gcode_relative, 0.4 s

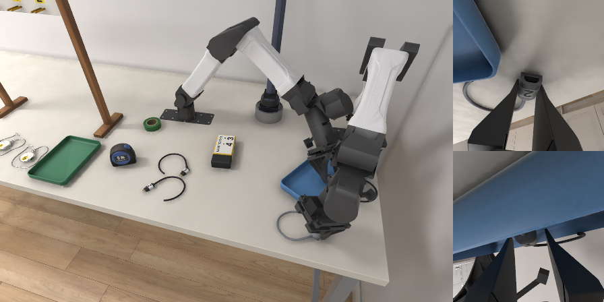R 290 206 23, 63 46 -63, -55 83 6, 40. L 470 180 13, 16 -29 -94, 88 47 1, 23. Camera 879 46 630, -71 -17 -68, -21 98 -2

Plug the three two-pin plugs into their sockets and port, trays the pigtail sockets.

T1 G91 G1 X0.7 Y2.0 Z13.6 A-0.7 B0.6 C1.8 S40.0
T2 G91 G1 X0.0 Y0.0 Z0.0 A0.0 B0.0 C0.0 S13.0
